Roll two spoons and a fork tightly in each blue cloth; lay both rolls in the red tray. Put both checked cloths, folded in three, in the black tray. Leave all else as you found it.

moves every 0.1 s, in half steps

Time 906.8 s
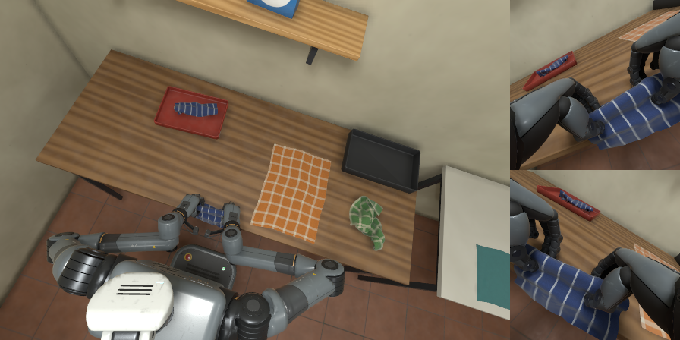C569 R501782298481598512521492597026t517522623i525563625m506565625r487541560e586710237 L472782304522597502478507403021t516473623i525435624m506437624r487459560e368740260

hold
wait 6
R501502497 L500500500
R502500499 L501498502
R501494502e501490506 L501492502
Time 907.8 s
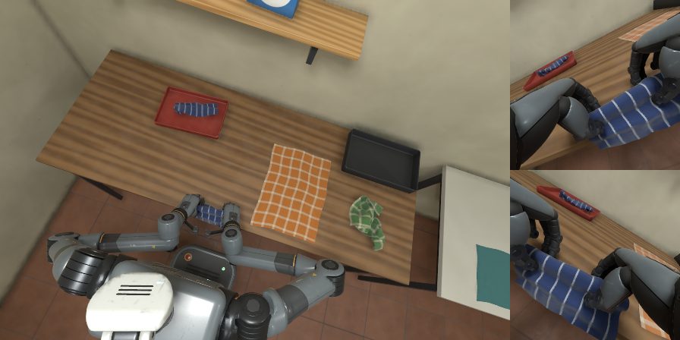C569 R501782298481598511521493597024t517522623i525562624m506564625r487541560e586710237 L472782304522597502478507403019t516473623i525436624m506437624r487459560e368740260

R501490502 L501488502i500503500
R501488502m500496499 L502486503t501499500i500502500
R501486502i500497499 L502486503
R500484504 L500486504t500499500i500501500r500500501
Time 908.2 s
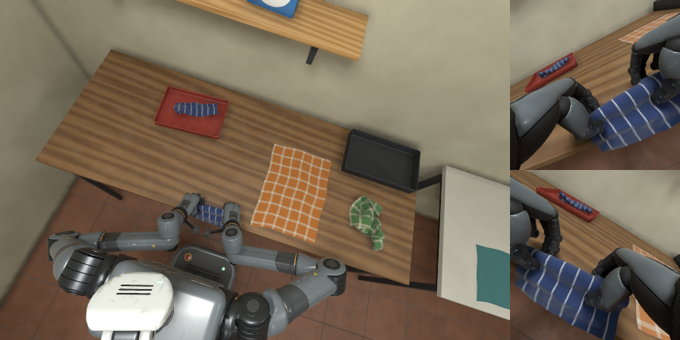C569 R501779298482598511521493597020t517524623i525560624m506561624r487541560e586708238 L473779304522598502478507403017t517471623i525438624m506438624r487459560e368740260

R500484504t500504500i500497500 L500484504m500501500
R500486504m500497499 L500484504
R502486503t500505499 L502486503i500501500
R502486503t500506499i500497499m500496499 L502488503
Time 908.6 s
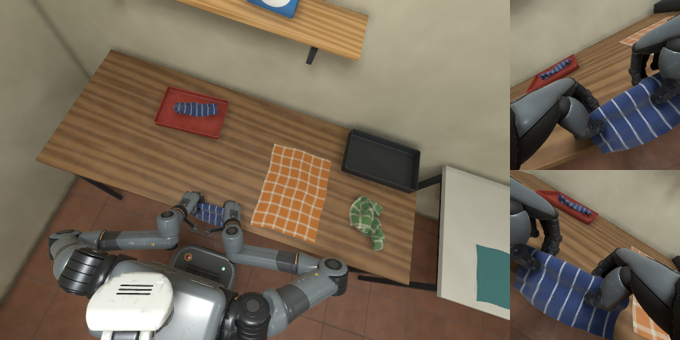C569 R502776299481598511521493597019t517525623i525559624m506561624r487541560e587706238 L473776305522598502478507403016t517471623i525439624m506438624r487459561e368740262

R502486503 L502486503
R500486504 L499486503t500499500i500501500
R500486504 L499486503
R499488503m500496499 L500488504m500501500
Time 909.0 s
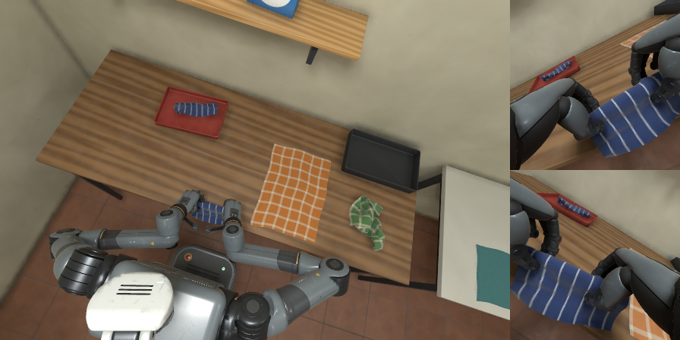C569 R502773300481598511521493597018t517525623i524558624m506561625r487541560e587705238 L473773306522598502478507403015t517470623i525439624m506438624r487459561e369740263

R501490502i500498500 L502490503t500499500
R501494502 L501492502
R501496502t501506499i500497500 Lt500498500i500501500
Rt501506499m500496499 L500498500i500502500
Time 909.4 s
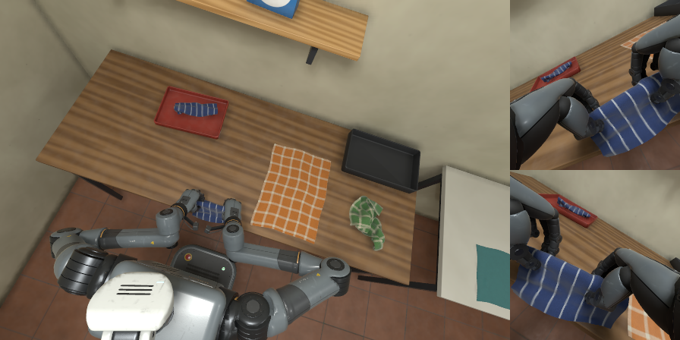C569 R502772300481598511521493597017t517525623i524557624m506560625r487541560e587704238 L473771307522598502478507403014t517470623i525440625m506439624r487459561e369740263

Lm500501500
hold
Rt500507499i500497499m500496498 Lt500498500m500501500
Li500502499m500501500
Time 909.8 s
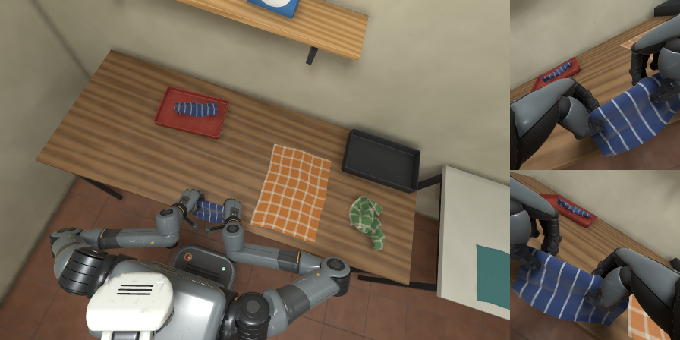C569 R502772300481598511521493597016t517525624i524556624m506559625r487541560e587704238 L473771307522598502478507403013t517470623i525440625m506440624r487459561e369740263

hold
Lm500501500
Lt500498499
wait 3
R501490502 L499490503
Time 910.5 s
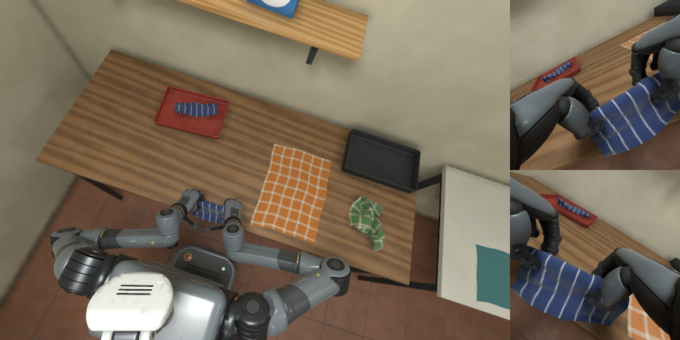C569 R502772300481598511521493597016t517525624i524556624m506560625r487541560e587704238 L473771307522598502478507403011t517469623i525441624m506441624r487459561e369740263

R500480504503500501500 L500480504503500501500
R501472506504500500500m500495499e504482502 L501470506504500500500
R501466506504500500500e503478505 L503464508504500500500
R502462511503500498500m500495498e502484503 L503462512504500500500
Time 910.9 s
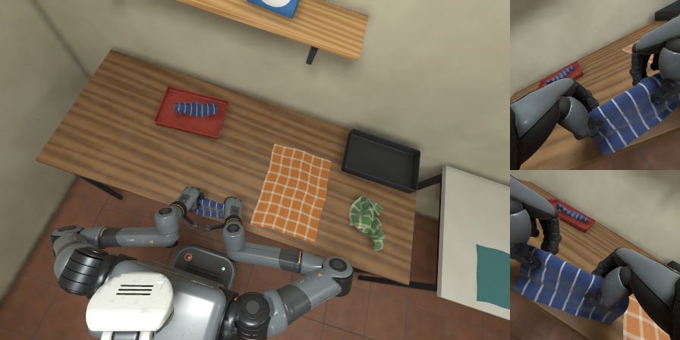C569 R502766302482597514521490597016t517525624i524556624m506559626r487541560e588701239 L474766308522597505478509403011t517469623i525441624m506441624r487459561e370740265

R503464517505500497500e502498496 L504462518506500499500
R506468522508502497500 L506466525508502497500e509502511
R508472524509504499500t500506499 L507472526508504497500
R506474529509504499500r500500501 L507476531508504497500
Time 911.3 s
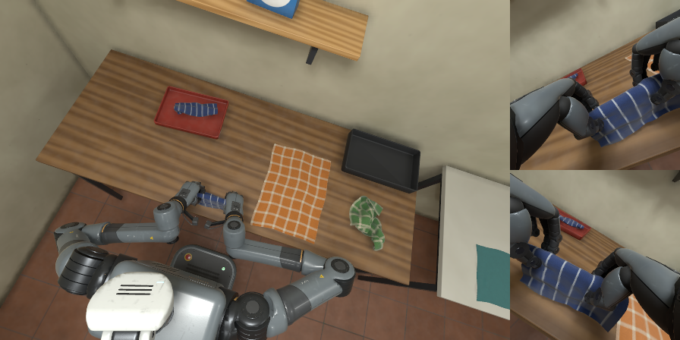C569 R503760306483597518522486596016t517525624i524556624m506559625r487541560e588700238 L475759312524597508478514404011t517469623i525441624m506441624r487459561e372741268

R508476532508504497500 L508478535509504499500
R507478534508502497500i500498500 L508480535509502499500
R508480532508502497500 L508482535508502497500
R508482528508504497500 L507484531506502499500
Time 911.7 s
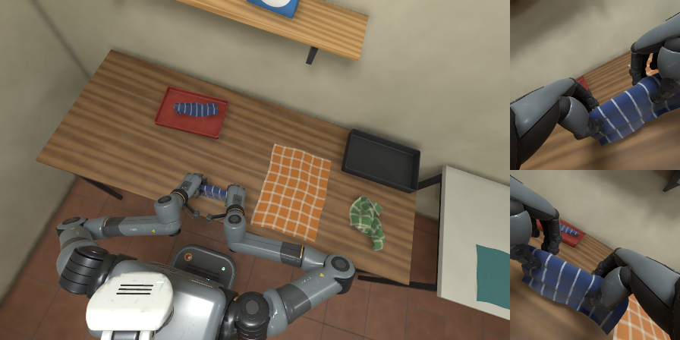C569 R505754314485596525524479595016t517525624i524556625m506559625r487541561e588699240 L477754321525596514475521405011t517469623i525441624m506441624r487459561e373740272

R506486522506504499500t500504500i500499500m500497499r500500501 L506486525506502499500
R504490518504502500500r500500502 L504490518503502498500
R503492512r500499503 L503492512503502498500
Rm500496499
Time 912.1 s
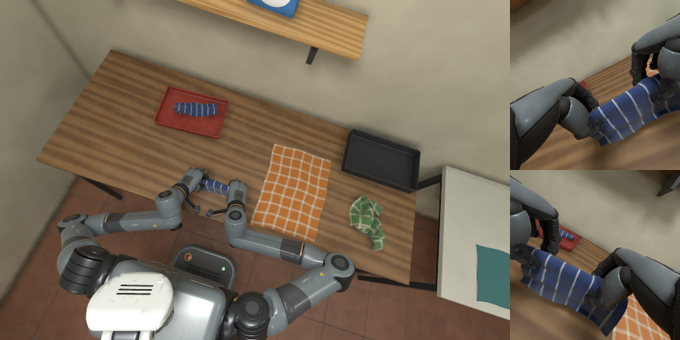C569 R506752318486595528526476594017t516524624i524556625m506559625r487541563e587698242 L478752325526595517474524406011t517469623i525441624m506441624r487459561e374739274

R500498500502500499500i500498500r500500502 L501498502
Rt500505499
R500500500r500500501
Rm500496499
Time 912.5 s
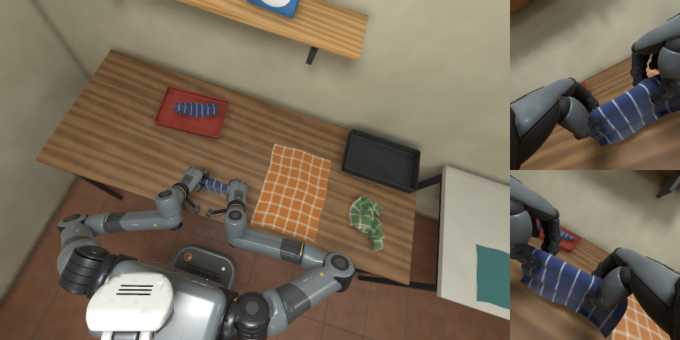C569 R506752318487595528526476594017t516524624i524556625m506559626r487541565e587698242 L478751326527595517474524407011t517469623i525441624m506441624r487459561e374739275

B505500505
Ri500498499 B517500519
Rt500506499 L499502503 B532501538
R499504510i500498499 B545502554
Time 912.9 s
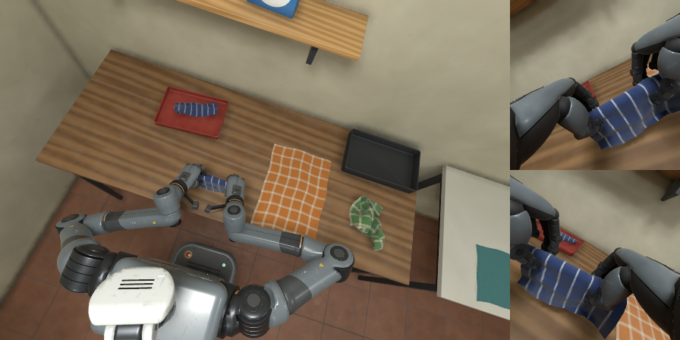C569 R503751325485595528521475595016t516524624i524555625m506558626r487540565e587698255 L474751331526595519479525406011t517469623i525441624m506441624r487459561e373739276

R497506514 L497506514 B553503562
B555503563
B552503558
B542502547
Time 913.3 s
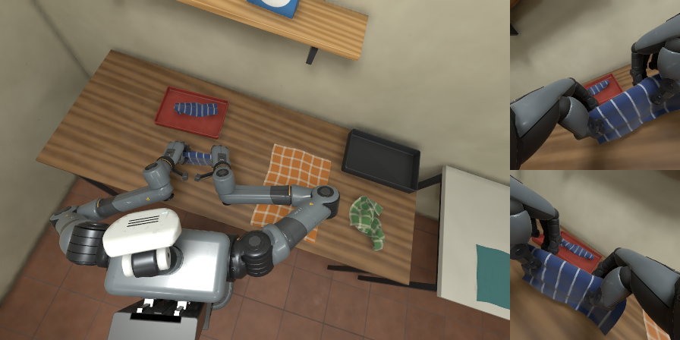C569 R485752355480595524503476597016t516524624i524555625m506558626r487540565e582698300 L456752356522595523497524403011t517469623i525441624m506441624r487459561e367739281

B529501531
L502496492 B513501513
R505496492 L504496491
hold
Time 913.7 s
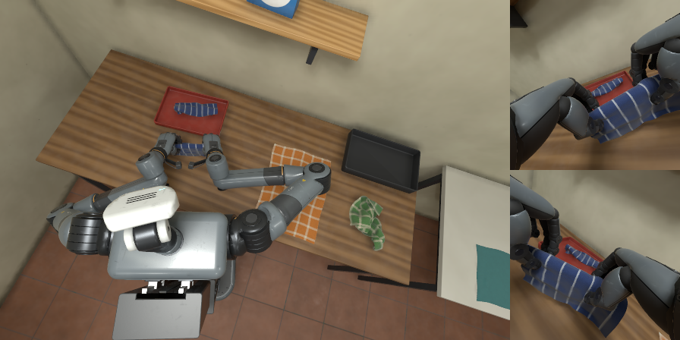C569 R478752364479595523497476597016t516524624i524555625m506558626r487540565e578698314 L449752363521595524502524403011t517469623i525441624m506441624r487459561e365739283

R503496493
Re499492503 L499500503
hold
hold
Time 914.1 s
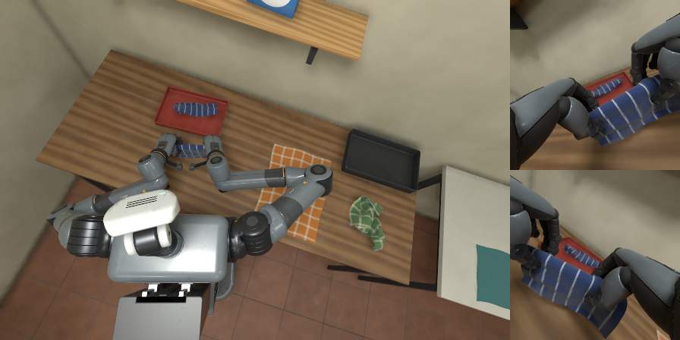C569 R479752363479595523497476597016t516524624i524555625m506558626r487540565e578697314 L450751362521595524502524403011t517469623i525441624m506441624r487459561e365739283

hold
hold
hold
B500500500
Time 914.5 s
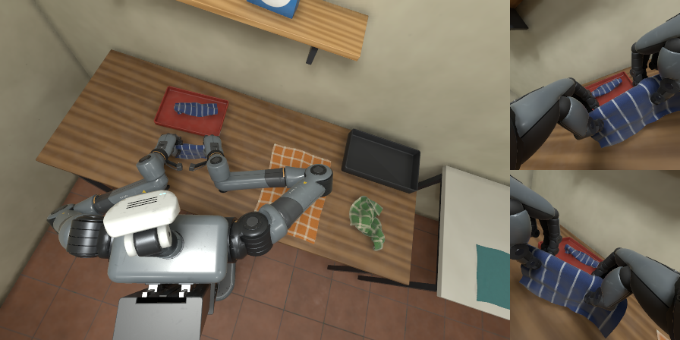C569 R479751363479595523497476597016t516524624i524555625m506558626r487540565e578697314 L450751362520595524502524403011t517469623i525441624m506441624r487459561e365739283

hold
hold
R500498512 L498500513
R498500527503502501500 L498500527503500501500
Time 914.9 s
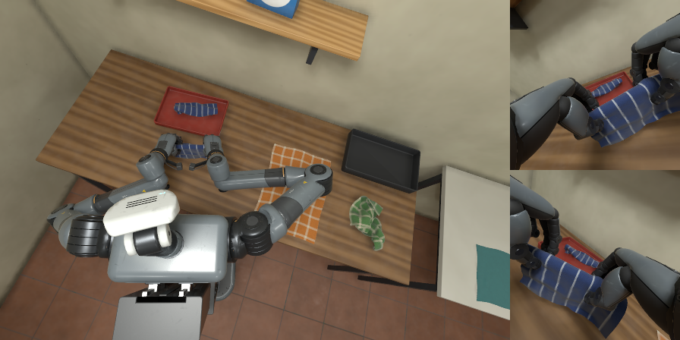C569 R479751364479595523497476597016t516524624i524555625m506558626r487540565e578697314 L449751363520595524502524403011t517469623i525441624m506441624r487459561e365739283

R495500545504502500500 L496500547504502500500
R494500558504502500500 L495500560504502500500
R494500563506502501500e483500518 L493500565504502500500
R494500563506502501500e481500519 L493500565506502499500
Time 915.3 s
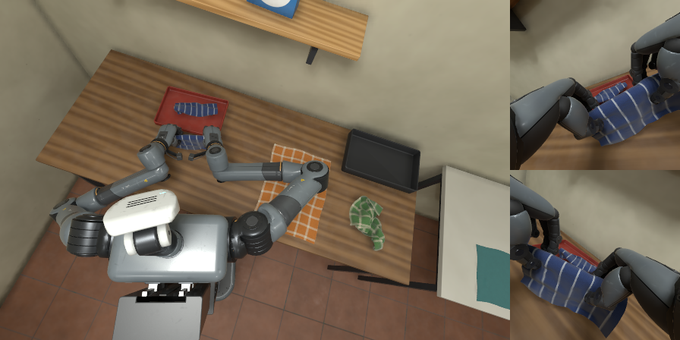C569 R478752375480594527499472596015t516524624i524555625m506557626r487540565e575698317 L449752375521594527501527404011t517469623i525441624m506441624r487459561e367738289

R494498563507502500500e481500519 L495500564507502500500
R493498561507502500500e481500519 L494500563507502500500
R495500560506502501500 L492500564504502500500t501498500i500502500m500501500
R496500561506502501500 L493500565504502500500t501497500
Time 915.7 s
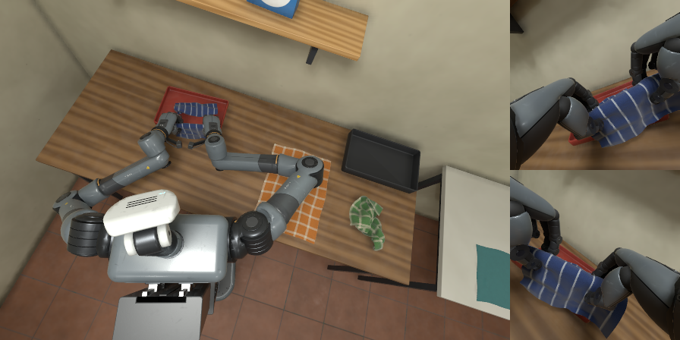C569 R477752389480593531500468595015t516525624i524555625m506557626r487540565e571698321 L447752389521593530499531405011t517469623i525441624m506441624r487459561e369737295

R496502561507502500500 L495502564507502500500r500500499e509492530
R496506561507502500500 L496506561509502499500m500501500e510492527
R496508561507502500500 L496508561509502499500t500497499i500503499
R497510560507502500500 L497510563509500499500
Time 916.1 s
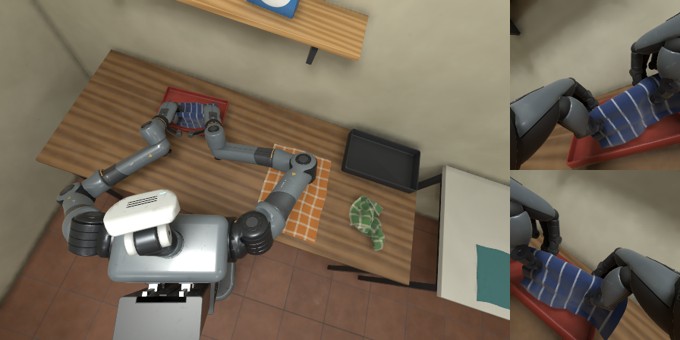C569 R476753401480592535502465594015t516525624i524555625m506557626r487540565e566700325 L446753401522592534498535406010t517468623i525441624m506442624r487459560e371735301

R499512559509502499500e473508517 L497512563509500499500t500498500i500502500r500500501
R499512559509502499500 L499514562509502499500t500499500
R498510553507500500500 L499512555507502500500m500499500r500500502
R499510543507500500500 L497510544507500500500m500500501
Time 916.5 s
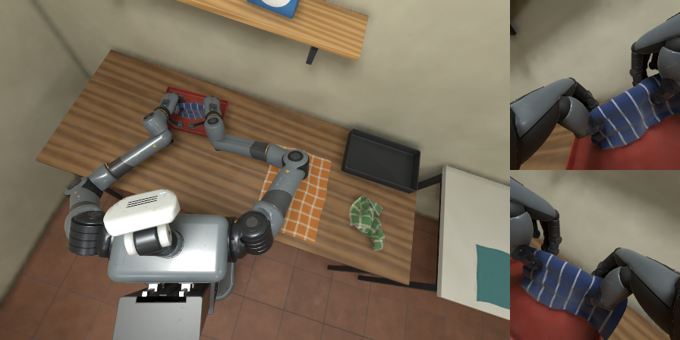C569 R475755414481590540502459591015t516525624i524555625m506557626r487540565e560703328 L446755415522589539497541409010t517469623i525442625m506443624r487459561e376735307

R500506531 L498508532r500500502
R500504519504502500500 L499504522504500500500t500499500
Lr500501502
R499500503501500502500 L498500501
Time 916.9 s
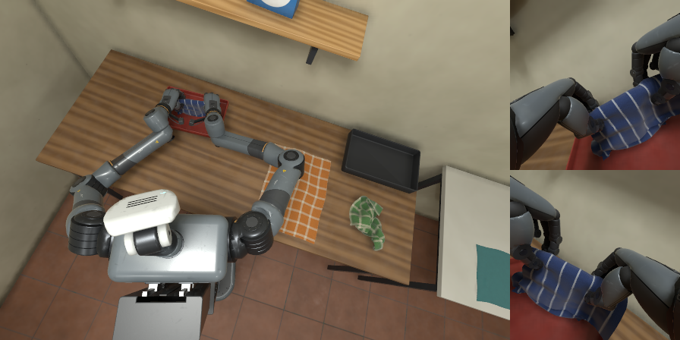C569 R475757420482588543503456590015t516525624i524555625m506557626r487540565e557705329 L446757422523588542497544410011t517469624i524442625m506442625r487459563e379736309

hold
R502500499 Lr500500501
hold
Lr500500501
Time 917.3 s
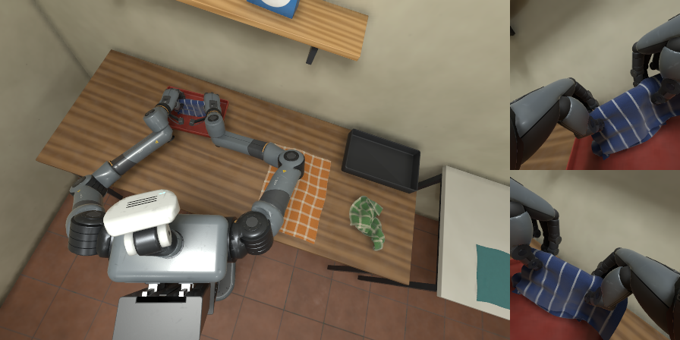C569 R475757420481588543503456590015t516525624i524555625m506557626r487540565e558705329 L446757421523588542497544410011t517470624i524442625m506442625r487460564e379736309

L500500500
hold
hold
hold
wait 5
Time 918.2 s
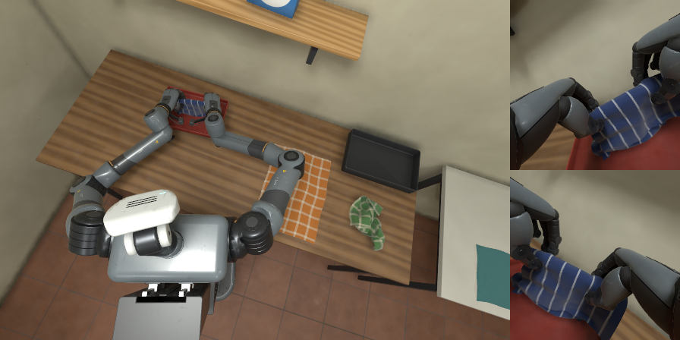C569 R475757420481588543503456590015t516525624i524555625m506557626r487540565e558705329 L446757422523588542497544410011t517470624i524442625m506442625r487460565e379736309

hold
hold
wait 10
R497494502 L497496502
R493490504 L493490504
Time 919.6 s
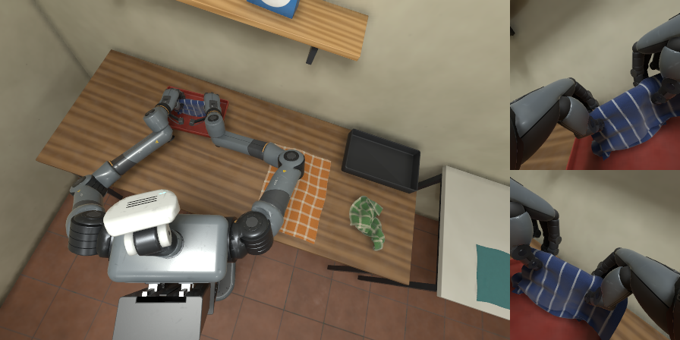C569 R475756420481588543503456590015t516525624i524555625m506557626r487540565e557705329 L446757422523588542497544410011t517470624i524442625m506442625r487460565e379736309

R490486506 L491484508
R486482508500502500500 L487482510500502500500
R486480511 L487480513
R484480512500502500500 L485480514500502500500e486480511
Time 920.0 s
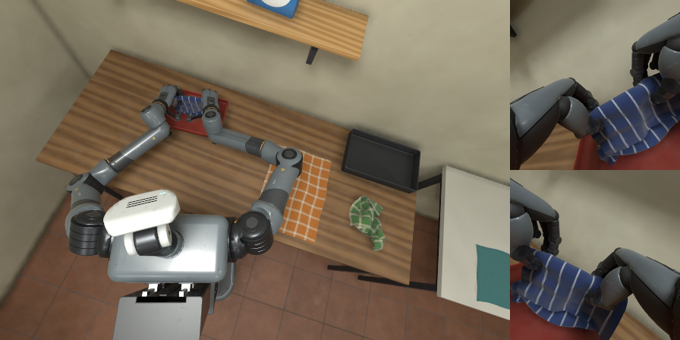C569 R472753422481588544504456590015t516525624i524555625m506557626r487540565e555704331 L443753424523588542496544410011t517470624i524442625m506442625r487460565e377733310

R485484514e482488513 L485484514e487480510
R484486517 L486486516500502500500
R486492518500502500500 L486492518
R486496518 L486496523500502500500
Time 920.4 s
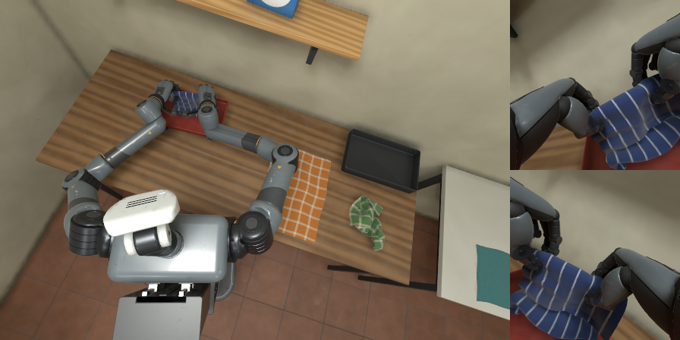C569 R469750426482588544505456590015t516525624i524555625m506557626r487540565e551702333 L440750428523588541495544410011t517470624i524442625m506442625r487460565e376729313

R487500520502502499500 L488500522
R488508519 L488506519500502500500
R491516512500502500500 L491514515
R494522506 L495520510
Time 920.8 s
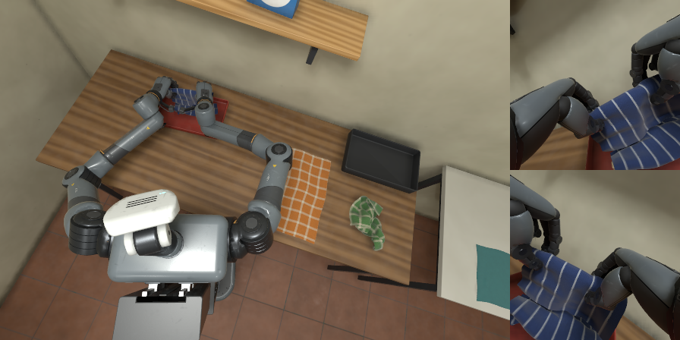C569 R467751430483588544506456590015t516525624i524555625m506557626r487540565e546703335 L438751432524588541494544410011t517470624i524442625m506442625r487460565e376728314

R497526499 L498524504
R500526496 L498524497
R499524491e499506498 L497522492
R497522488 L497522488
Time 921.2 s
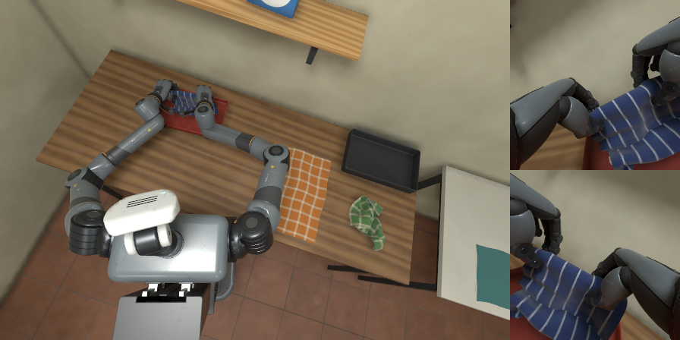C569 R466757429483588544506456590015t516525624i524555625m506557626r487540565e545706334 L437757432524588541494544410011t517470624i524442625m506442625r487460565e377730313

R495518484498500501500 L495522484
R496520482 L497518483497500499500
R497516480497500499500 L496518482
R496516482497500499500 L496518482498500501500
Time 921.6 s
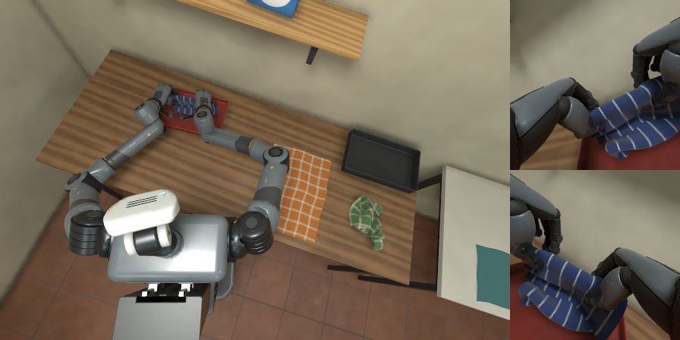C569 R465761426483589543506457590015t516525624i524555625m506557626r487540565e545708333 L436761428524588540494543410011t517470624i524442625m506442625r487460565e376732310

R496516482 L495518480498500501500
R495518480498500501500 L495516480497500499500
R496518482496500500500 L496516482496500500500
R496516482496500500500 L496518482496500500500
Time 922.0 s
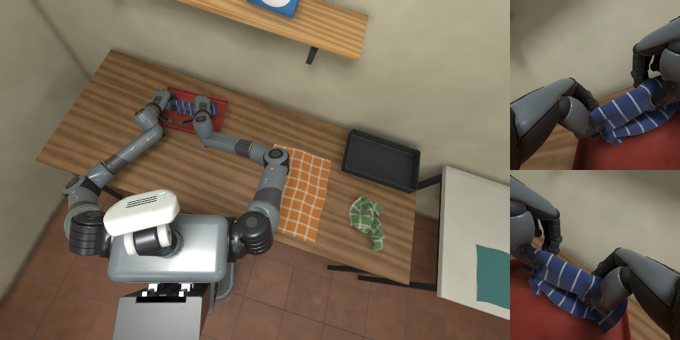C569 R464765422482589541507459591015t516525624i524555625m506557626r487540565e546710332 L435765424524589538494541409011t517470624i524442625m506442625r487460565e375734307

R496516482493500500500 L496516482494502501500
R497516480493500500500 L496518482493502500500
R496516482493502500500 L496518482491502501500
R496516482491502501500e498498501 L496518482491502501500e485488498
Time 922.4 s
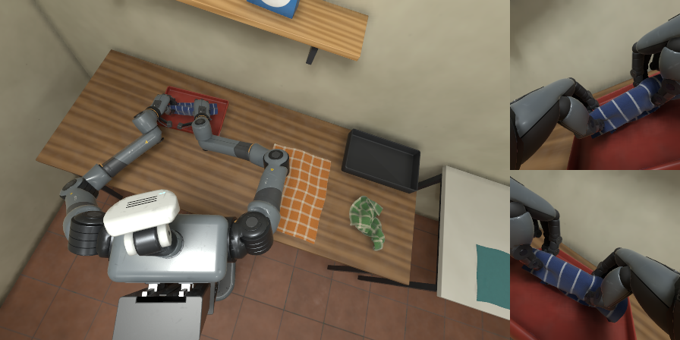C569 R463769417483591537507464593015t516525624i524555625m506557626r487540565e546712332 L434769420524591533493536407011t517470624i524442625m506442625r487460565e373734305

R495514484491500501500 L496514486493502500500
R499510487494500501500 L497512488493502500500
R498510489496502500500 L498510489
R499506494 L499504494497500502500
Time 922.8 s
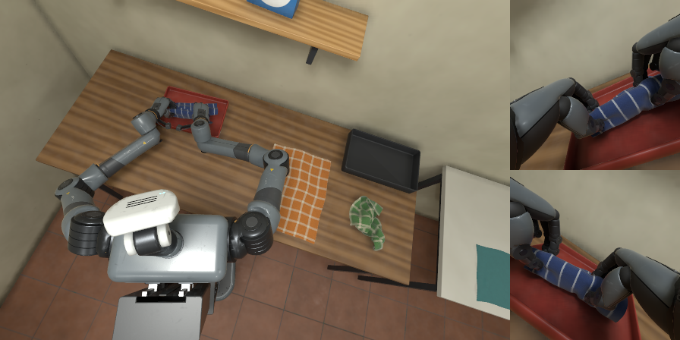C569 R463772414482593532508469595014t516525624i524555625m506557626r487540565e546712332 L433772417524593529492532405011t517470624i524442625m506442625r487460565e370732305

hold
L500500500
hold
hold
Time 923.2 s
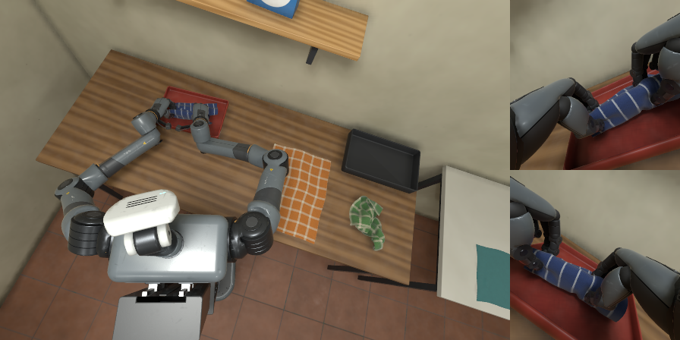C569 R462772414482593532508469595014t516525624i524555625m506557626r487540565e545712332 L433772417523593528492531405011t517470624i524442625m506442625r487460565e370732305

hold
hold
R501500497496500500500 L499500498496500500500
R500502496489500502500 L501502497491502501500
R499504494485502502500 L500504496484504501500
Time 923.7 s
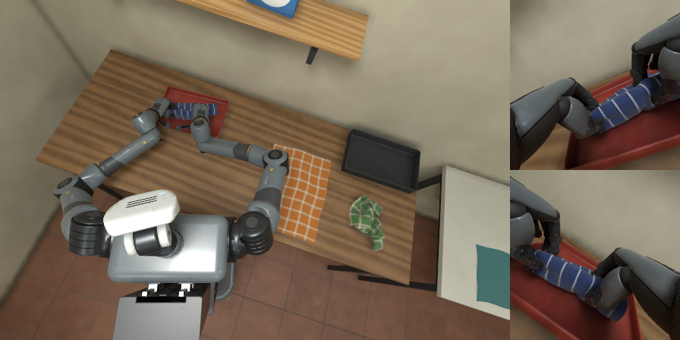C569 R462772414482594530509471595014t516525624i524555625m506557626r487540565e545711332 L433772416523594526492529405011t517470624i524442625m506442625r487460565e370731306

R499506494482504502500 L498506497480504503500
R497508492479504501500 L498506497478504502500
R499508494478504502500 L500508496478504502500
R498506497478502502500 L499506498479504504500
